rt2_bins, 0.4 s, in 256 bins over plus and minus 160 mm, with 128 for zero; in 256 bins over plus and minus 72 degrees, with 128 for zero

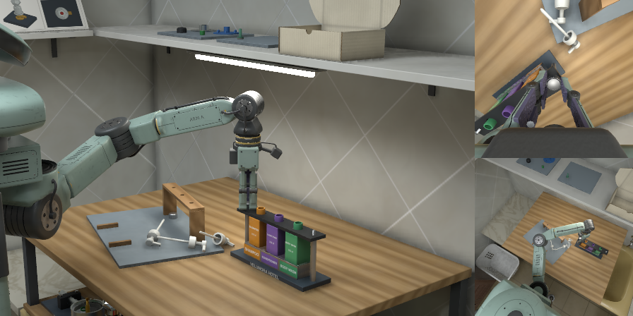R 765 -86 147, 0 0 -100, 59 81 0, 24. Base. Camera -289 -1495 704, 57 79 -24, 81 -59 0

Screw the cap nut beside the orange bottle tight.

0 128 128 128 128 128 128 173 128 128 128
